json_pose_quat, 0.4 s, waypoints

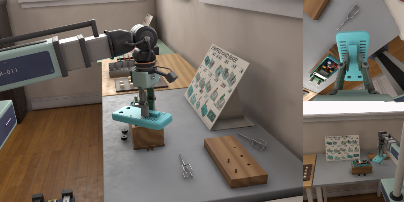R 590 83 192, 0 -1 -100, -66 -75 0, 21. Base. Camera 493 -791 562, 12 93 -36, 99 -14 -5
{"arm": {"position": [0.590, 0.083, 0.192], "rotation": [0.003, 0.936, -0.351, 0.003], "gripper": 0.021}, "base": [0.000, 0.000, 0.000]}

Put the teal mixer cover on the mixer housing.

{"arm": {"position": [0.592, 0.203, 0.213], "rotation": [-0.002, 0.785, -0.619, 0.002], "gripper": 0.013}}
